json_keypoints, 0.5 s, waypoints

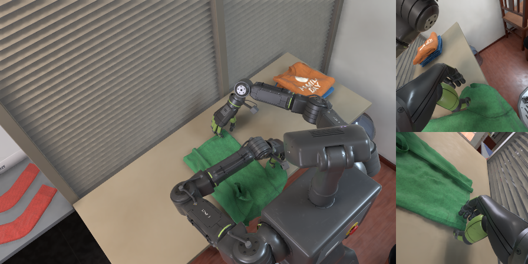R 573 -143 34, -1 0 -100, 17 99 0, 36, tips 15 22 124, 21 72 125, 4 72 125, -13 73 122, -27 74 110. L 311 -178 59, 1 0 -100, -10 99 0, 36, tips 15 -22 125, 21 -72 125, 4 -72 125, -13 -73 122, -28 -75 109. Base. Camera -174 439 1290, 52 -31 -79, -63 -77 -12
{"right": {"points": [573.7, -143.4, 153.8, 568.2, -170.6, 33.7, 577.7, -115.6, 33.8], "thumb": [14.5, 21.6, 124.2], "index": [21.3, 72.3, 125.2], "middle": [3.8, 72.3, 125.3], "ring": [-12.6, 72.8, 121.6], "little": [-27.2, 74.4, 109.5]}, "left": {"points": [310.6, -177.9, 178.8, 308.6, -150.7, 58.7, 314.1, -206.0, 58.9], "thumb": [14.6, -21.8, 124.7], "index": [20.9, -72.2, 125.5], "middle": [4.3, -72.4, 125.3], "ring": [-12.8, -72.7, 121.8], "little": [-28.0, -74.6, 109.4]}, "base": [0.0, 0.0, 0.000]}

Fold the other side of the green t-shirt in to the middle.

{"right": {"points": [574.0, -139.9, 136.6, 568.6, -167.1, 16.6, 578.1, -112.2, 16.6], "thumb": [14.7, 21.4, 124.2], "index": [21.2, 72.4, 125.2], "middle": [3.8, 71.9, 125.2], "ring": [-12.5, 72.9, 121.6], "little": [-27.3, 74.6, 109.5]}, "left": {"points": [308.6, -182.7, 153.2, 306.8, -155.8, 33.0, 312.3, -211.1, 33.4], "thumb": [14.8, -22.2, 124.7], "index": [20.9, -72.3, 125.4], "middle": [4.3, -71.6, 125.2], "ring": [-12.8, -72.8, 121.7], "little": [-27.9, -74.0, 109.4]}, "base": [-0.1, -0.1, 0.000]}
